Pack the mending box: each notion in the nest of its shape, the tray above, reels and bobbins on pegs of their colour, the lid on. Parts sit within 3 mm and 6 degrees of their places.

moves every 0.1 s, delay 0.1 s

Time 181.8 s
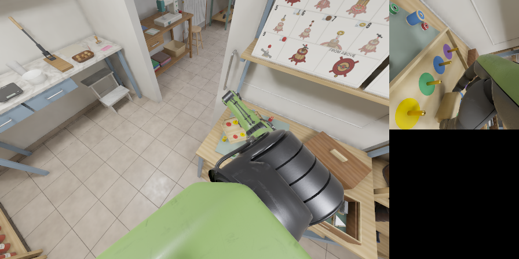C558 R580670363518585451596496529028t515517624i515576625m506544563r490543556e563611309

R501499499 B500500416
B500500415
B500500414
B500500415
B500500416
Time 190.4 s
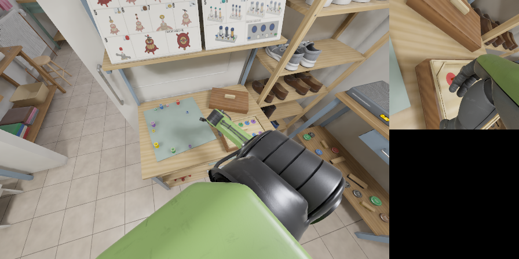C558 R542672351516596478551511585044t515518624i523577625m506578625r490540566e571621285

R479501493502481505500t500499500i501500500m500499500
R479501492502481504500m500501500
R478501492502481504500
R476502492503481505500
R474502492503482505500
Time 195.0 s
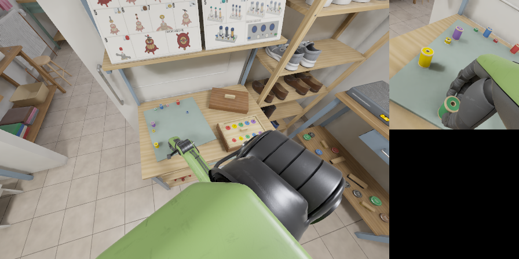C558 R466689329484598493456500590022t516527625i523564625m506563626r490540566e529635253

Rt500502499i501500500m500498499
Rt500509498i500500499m500495499r500500499
Rr500500497
Rt500507499i499499500
Ri500498500r500500497
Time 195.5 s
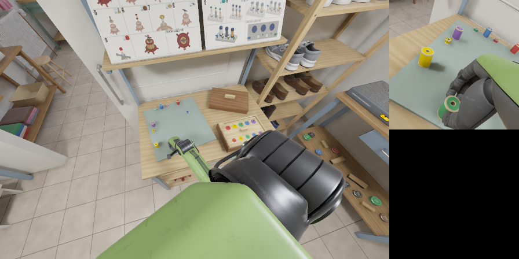C558 R466689329484598493456500590020t515528624i524564625m506562625r490540564e529635253

Rt500504499i500496499r500501497
hold
hold
R500492500
R501483501t501506499i499498500m500498499r500500499
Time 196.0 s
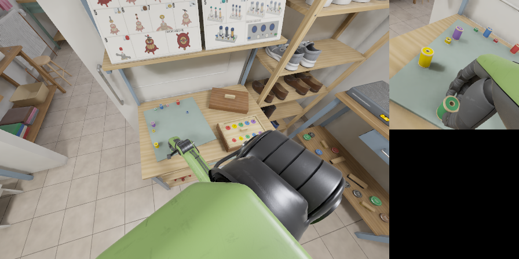C558 R466689329484598492456500590019t515528624i524563625m506561625r490541560e529635253

R502475506499502500500
R504473514499505501500
R507474528500507500500
R510478539500509499500
R512482547500511499500
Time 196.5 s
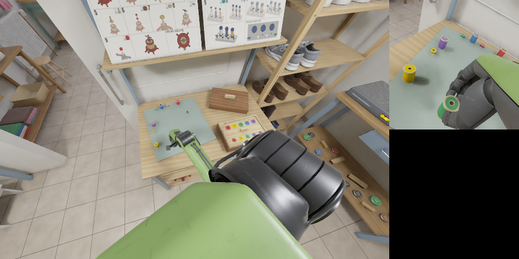C558 R468676337483598493463500593019t516528624i524564625m506561625r490541559e531635258

R513486550501512499500
R513488551501512499500
R514489551501512499500
R514490551501512499500t500505499m500497499
R514490550501512499500t500506499i500496499
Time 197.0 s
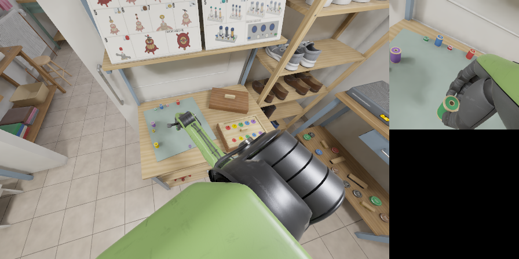C558 R475670363484599497484500599019t516528624i524564625m506561625r490541559e532633280

R514490547501511500500r500501499
R513490543501510500500t500507499
R511490537500509500500r500501498
R509491530500507500500m500496499
R506494518501504500500i499496499
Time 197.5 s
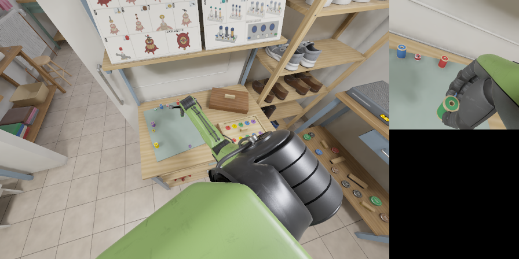C558 R480665385483599500502500600019t516528625i524564625m507561625r490542558e530626298

hold
hold
hold
hold
hold
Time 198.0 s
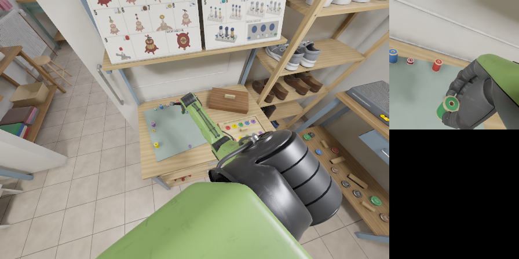C558 R482664389483599502504499600019t516528625i524563625m507561625r490542557e530624301

B500500497
B500500487
B500500473
R502500500 B500500459
B500500447
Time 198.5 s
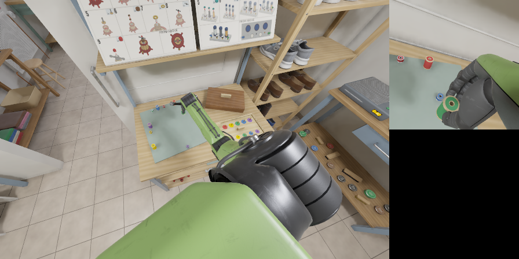C558 R482664388484599502504499600019t516528625i524563625m507561625r490542557e529624302

R502500500 B500500436
B500500429
B500500424
B500500422
B500500423
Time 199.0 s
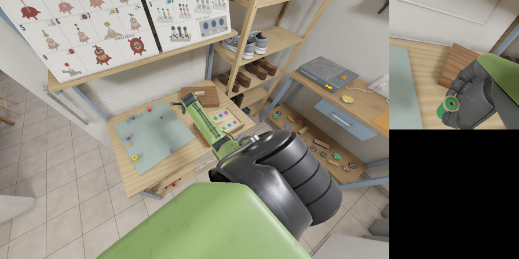C558 R482664389484599502504499600019t516528625i524563625m507561625r490542557e530624301

B500500427
Rt501507498 B500500433
B500500442
B500500452
B500500465
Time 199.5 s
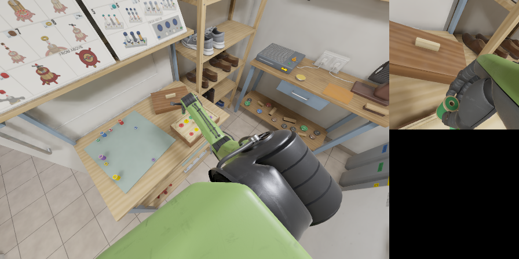C558 R482664388483599502504499600019t516528624i524563625m507560625r490542557e530624301

B500500480
R499500500
R498500500
hold
hold
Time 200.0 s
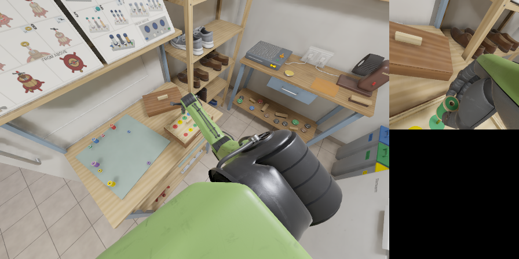C558 R482664388483599502504499600019t516528624i524563625m507560625r490542557e530624301

hold
R503508501500499499500
R504516501500498499500
R503517501500498499500
R501514500
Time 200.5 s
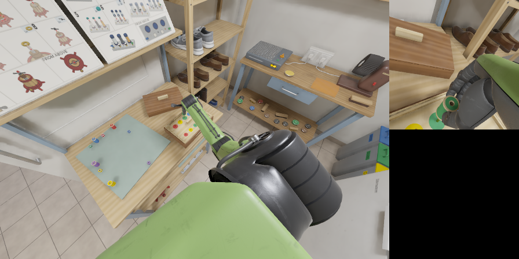C558 R483668389485599501503499600019t516528624i524563625m507560625r490542557e530625301

R501511500
R501509499500499500500
R500508500
R500508500
R499508500
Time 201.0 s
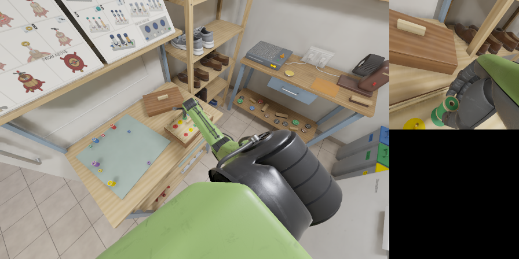C558 R483674389485599501501499600019t516528624i524563625m507560625r490542557e530625301

R500508500500499500500
R500508500
R500507500
R500505500
hold
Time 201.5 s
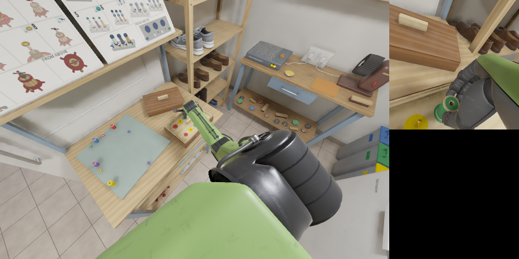C558 R483678389485599501500499600019t516528624i524563625m507560625r490542557e529625300

hold
Rt500503499i500498499m500498499
Rt500499500i500499500m500499500
Rt500499500i500502500m500502500
Rt500498500i500503500m500503500
Rt500497500i500505500m500505500
Rt500493500i500507500m500511500r500499502
Rt500496500m500509500r500499505
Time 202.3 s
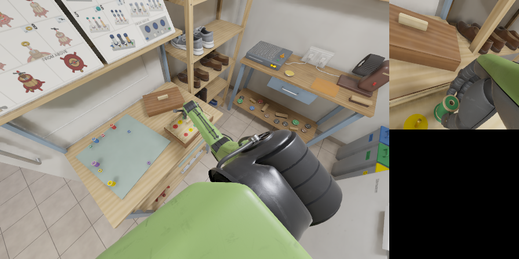C558 R483678389485599501500499600026t516524624i524567625m507564625r490542557e529625300

Rr500498506
Rt499500500r500499505
Rr500499504
R500496500
R500488500501499499500
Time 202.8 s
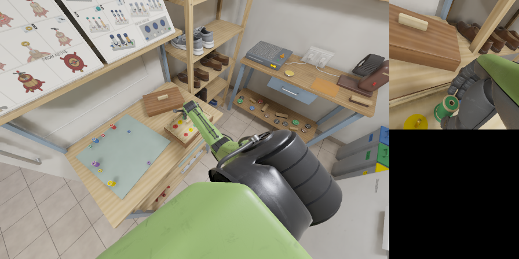C558 R483678389485599501500499600036t515521624i524572625m507572625r490540565e529625300

R499483497501497498500
R498483493501494496500
R497487487500491494500
R496491482500488492500
R495495477500486492500
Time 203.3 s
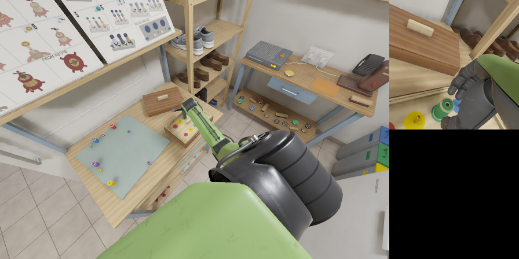C558 R482670384493600501487498599036t515521624i524572625m507572625r490540566e530626298

R495498475501485492500
R495499473501484492500
R495500472501484492500
R495500471502484493500
R495501471503484494500
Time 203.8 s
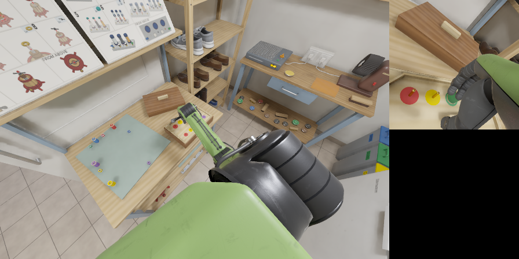C558 R481669372506600503463499593036t515521624i524572625m507572625r490540566e531629291

R495501470502485494500
R496500471502486495500
R496500474502487496500
R496500476502489497500
R496499482501492498500
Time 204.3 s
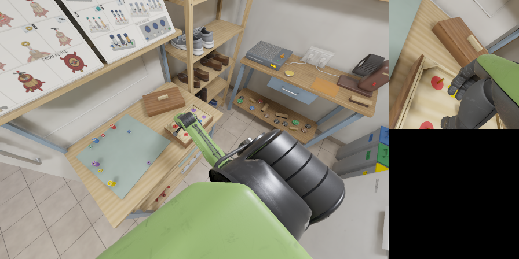C558 R479669358514598511440499580036t515521624i524572625m507572625r490540566e533633279

R498500491500496499500
hold
hold
R499500500500500500500
B500500502
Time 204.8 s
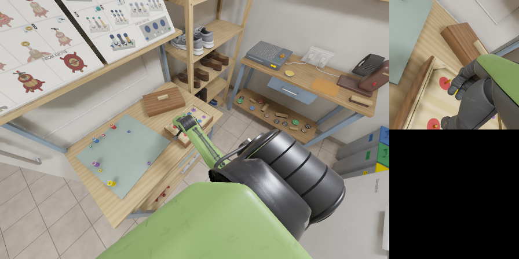C558 R479669354515598512436500577036t515521624i524572625m507572625r490540566e533634275

B500500509
B500500520
B500500532
R499500500 B500500542
B500500551
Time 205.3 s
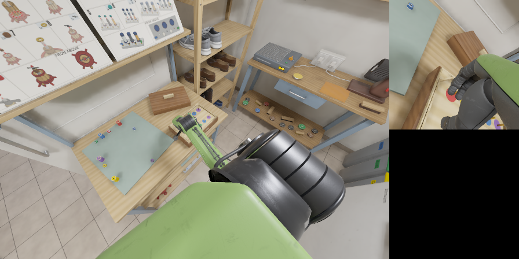C558 R479669354514598512436500577036t515521624i524572625m507572625r490540566e534634274

R499500500 B500500560
B500500567
R499500500 B500500573
B500500578
B500500582
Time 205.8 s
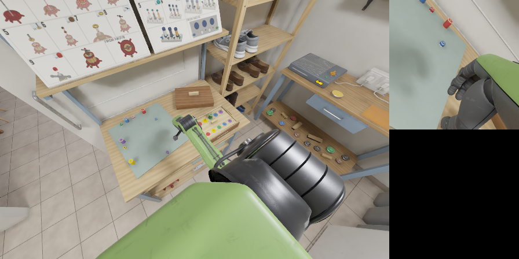C558 R478669354514598512436500577036t515521624i524572625m507572625r490540566e534634274

R499500499 B500500583
B500500583
B500500582
R500499500500500500500 B500500580
B500500576
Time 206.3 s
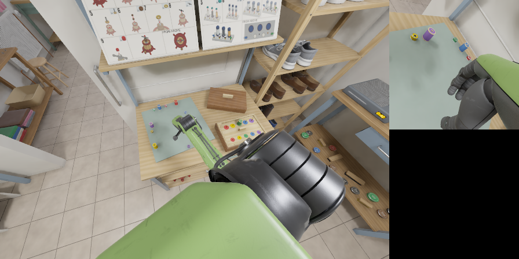C558 R478669354514598512436500577036t515521624i524572625m507572625r490540566e534634274

B500500570
B500500563
B500500555
B500500547
R501500499 B500500537
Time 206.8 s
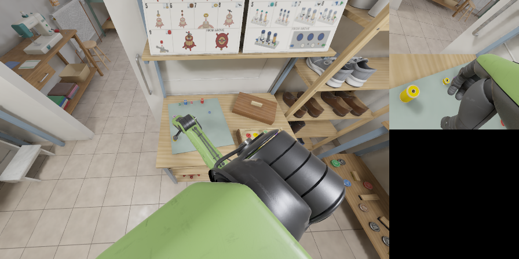C558 R478669355514598512436500577036t515521624i524572625m507572625r490540566e534634274

B500500526
R501500500 B500500515
R501500500
hold
hold
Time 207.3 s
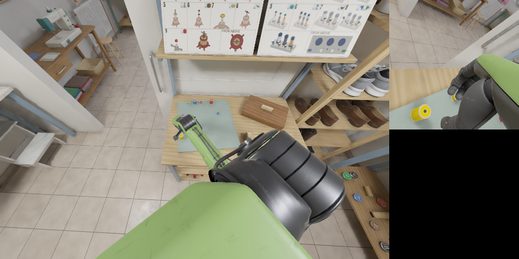C558 R479669354515598512436500577036t515521624i524572625m507572625r490540566e533634275

hold
R500500500500500500500
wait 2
R497508498500499500500t500496500i500505500m499505500
R494516496499498501500
R494524496t500496500m500504500
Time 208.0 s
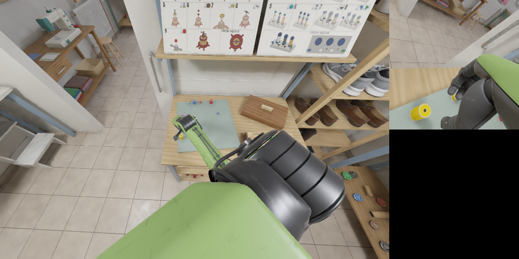C558 R478670354514598512436500576037t515521624i524573625m507573625r490540566e533634274

R497528498
R500528499500499500500
R500524500
R500518500
R500514500
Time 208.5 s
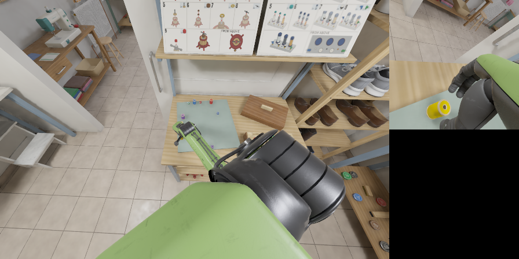C558 R477684353514598511434501575045t515517624i524577625m507577625r490540566e532634272

R500511500
R499508500
R499504500
hold
R500500499500500500500
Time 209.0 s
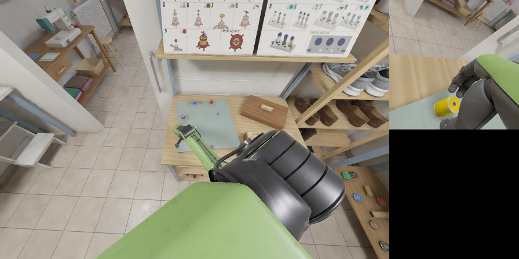C558 R477689353513598511434500575045t515517624i524577625m507577625r490540566e531634273

hold
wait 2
Rt500506500i500495500m500495500
hold
Rt500506500i500495500m500495500
Rt500505500i500495500m500495500
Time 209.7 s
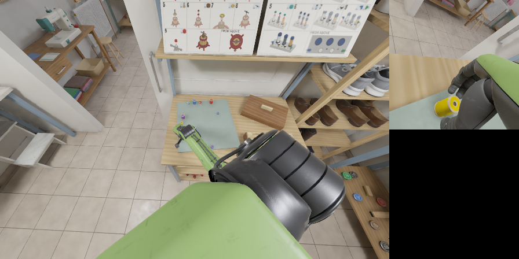C558 R477689353513598511434500575037t515521624i524573625m507573625r490540566e531634272

Rt500504500i500495500m500495500
Rt500504500i500495500m500495500
Rt500504500i500495500m500495500
Rt500504500i500495500m500495500
Rt500505500i500495500m500495500
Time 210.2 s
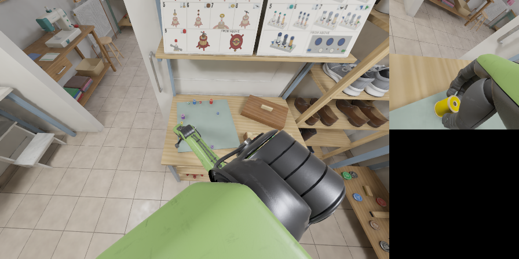C558 R477689353513598511434500575024t515527624i524566625m507566625r490540566e531634272

Rt500501500i500499500m500499500
Rt501505498i499498499m500498499
Rt501508497i499497498m500497498r500500497
Rt501508498i499497499
Rt500508498i499495499r500500497
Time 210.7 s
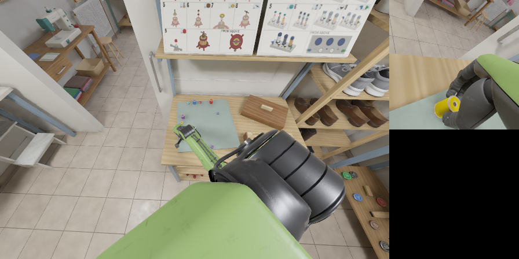C558 R477689353513598511434500575020t515529624i524564625m507563625r490540564e531634272

Rt500506499i500496499r500500497
Rt500505499i500496499
Rr500501498
R500496500
R500488500500501501500r500501499
